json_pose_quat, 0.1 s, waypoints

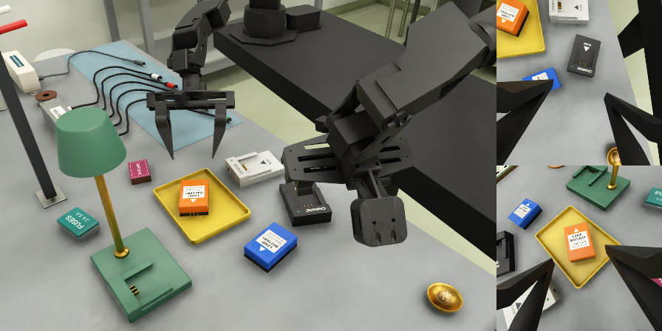R 522 60 74, 29 58 -76, 90 -43 2, 66. L 416 289 117, -13 -41 -90, -95 32 -1, 66. Camera 714 607 484, -38 -69 -61, -87 49 -1
{"right": {"position": [0.522, 0.060, 0.074], "rotation": [0.176, -0.793, -0.503, -0.295], "gripper": 0.066}, "left": {"position": [0.416, 0.289, 0.117], "rotation": [0.180, 0.567, -0.793, 0.133], "gripper": 0.066}}

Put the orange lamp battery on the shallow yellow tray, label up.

{"right": {"position": [0.520, 0.040, 0.116], "rotation": [0.171, -0.797, -0.504, -0.285], "gripper": 0.065}, "left": {"rotation": [0.181, 0.560, -0.797, 0.135], "gripper": 0.065}}
